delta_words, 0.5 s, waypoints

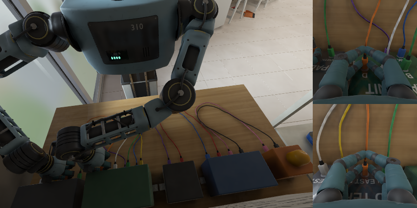R -391 626 117, 0 100 0, 99 0 15, 0, tips 18 -3 128, 19 7 129, -19 12 131, -19 -11 131. L -232 569 134, 0 100 0, 99 0 14, 0, tips 18 4 131, 19 -5 132, -19 -12 131, -19 12 131. Base. Camera 674, -3 81 59, 100 4 0

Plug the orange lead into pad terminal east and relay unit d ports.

R up 1 tipaway 0t500521486i500468476m500460471r500539472 L right 1 near 13 tipaway 0t501473481i500541466m500537473r500462472 B499500500
